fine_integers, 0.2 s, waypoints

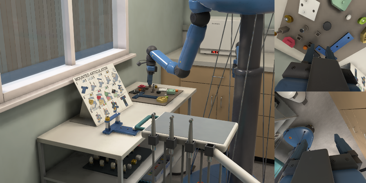R 319 -456 883, 0 0 -100, 0 -100 0, 94. L 539 232 893, 7 4 -100, -85 52 -4, 40. Base. Camera -1419 1698 1563, 79 -55 -29, -57 -82 -1
31898,-45568,88276,31410,1,-9,9400,53940,23164,89336,-15049,26696,-13,3992,0,0,0

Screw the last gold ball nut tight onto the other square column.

31902,-45556,88316,31416,1,-4,9400,57026,18985,88907,-14959,26776,-105,3992,-1,-5,-9
